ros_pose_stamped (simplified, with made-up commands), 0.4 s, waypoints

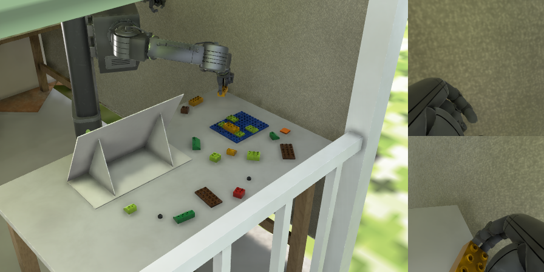R 486 18 77, 1 0 -100, 49 87 0, 58, tips 13 3 105, 20 73 105, 5 74 105, -8 34 48, -18 35 43. L 300 559 272, 31 15 -94, -85 -39 -34, 9, tips 14 -24 91, 14 -55 92, 5 -37 62, -8 -34 56, -18 -33 50. Base. Camera -37 -1831 1077, 19 82 -55, 97 -23 0
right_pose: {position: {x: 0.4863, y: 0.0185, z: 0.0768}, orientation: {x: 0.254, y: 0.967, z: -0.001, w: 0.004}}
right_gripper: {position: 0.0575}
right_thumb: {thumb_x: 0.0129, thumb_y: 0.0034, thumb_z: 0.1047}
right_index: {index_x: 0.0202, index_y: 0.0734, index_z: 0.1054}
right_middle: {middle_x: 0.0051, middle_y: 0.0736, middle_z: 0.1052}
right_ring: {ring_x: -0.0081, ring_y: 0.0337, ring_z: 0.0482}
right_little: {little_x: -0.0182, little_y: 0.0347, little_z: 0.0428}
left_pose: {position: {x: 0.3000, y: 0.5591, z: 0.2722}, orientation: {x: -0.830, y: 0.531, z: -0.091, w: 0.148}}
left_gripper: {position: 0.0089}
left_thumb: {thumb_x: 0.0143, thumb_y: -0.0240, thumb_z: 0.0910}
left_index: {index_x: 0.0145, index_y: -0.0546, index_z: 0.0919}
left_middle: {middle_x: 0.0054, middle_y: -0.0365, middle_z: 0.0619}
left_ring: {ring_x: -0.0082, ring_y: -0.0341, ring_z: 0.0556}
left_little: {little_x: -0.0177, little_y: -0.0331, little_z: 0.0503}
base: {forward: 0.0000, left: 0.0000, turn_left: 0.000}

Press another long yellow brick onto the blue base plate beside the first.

right_pose: {position: {x: 0.4503, y: -0.0757, z: 0.0830}, orientation: {x: 0.022, y: 1.000, z: -0.002, w: -0.001}}
right_gripper: {position: 0.0427}
right_thumb: {thumb_x: 0.0154, thumb_y: 0.0380, thumb_z: 0.0986}
right_index: {index_x: 0.0189, index_y: 0.0544, index_z: 0.1034}
right_middle: {middle_x: 0.0046, middle_y: 0.0568, middle_z: 0.1022}
right_ring: {ring_x: -0.0081, ring_y: 0.0350, ring_z: 0.0469}
right_little: {little_x: -0.0179, little_y: 0.0343, little_z: 0.0429}
left_pose: {position: {x: 0.3000, y: 0.5591, z: 0.2723}, orientation: {x: -0.830, y: 0.530, z: -0.091, w: 0.148}}
left_gripper: {position: 0.0084}
left_thumb: {thumb_x: 0.0144, thumb_y: -0.0241, thumb_z: 0.0910}
left_index: {index_x: 0.0148, index_y: -0.0538, index_z: 0.0916}
left_middle: {middle_x: 0.0054, middle_y: -0.0366, middle_z: 0.0614}
left_ring: {ring_x: -0.0083, ring_y: -0.0342, ring_z: 0.0549}
left_little: {little_x: -0.0175, little_y: -0.0332, little_z: 0.0503}
